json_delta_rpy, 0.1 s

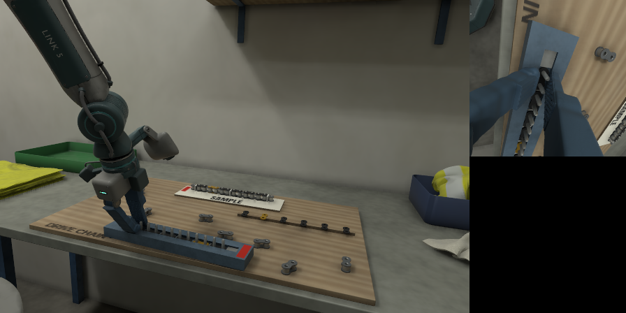R 356 -198 48, 34 -8 -94, 92 -19 35, 13. Base. Camera -247 -481 345, 97 13 -22, 14 -99 5

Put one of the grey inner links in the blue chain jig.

{"arm": {"position": {"x": 0.7, "y": -0.3, "z": 0.8}, "grip": 0.21}}
